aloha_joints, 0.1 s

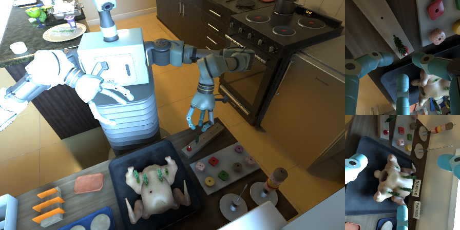R joints 91 29 -53 129 -120 88 -116, 397 43 281, 28 74 -62, 89 4 45, 100, tips 0 -58 147, 50 29 147, -50 29 147. L joints 80 74 -58 131 -123 111 53, 402 318 127, 30 -16 -94, 82 55 17, 30, tips 0 23 146, 20 -11 147, -20 -11 147. Torso joints 289. Base. Camera 883 161 739, -67 7 -74, 15 99 -4
[1.389, 1.296, -1.010, 2.292, -2.151, 1.933, 0.925, 0.21, 0.000, 0.023, 0.146, 0.020, -0.011, 0.147, -0.020, -0.011, 0.147, 1.593, 0.502, -0.932, 2.251, -2.093, 1.544, -2.027, 0.70, 0.000, -0.058, 0.147, 0.050, 0.029, 0.147, -0.050, 0.029, 0.147, 0.289, 0.000, 0.000, 0.000]

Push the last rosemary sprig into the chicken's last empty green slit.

[1.369, 1.300, -1.012, 2.295, -2.155, 1.911, 0.934, 0.21, 0.000, 0.022, 0.146, 0.020, -0.011, 0.147, -0.020, -0.011, 0.146, 1.594, 0.501, -0.932, 2.251, -2.094, 1.544, -2.026, 0.71, 0.000, -0.059, 0.147, 0.050, 0.029, 0.147, -0.051, 0.029, 0.146, 0.289, 0.000, 0.000, 0.001]
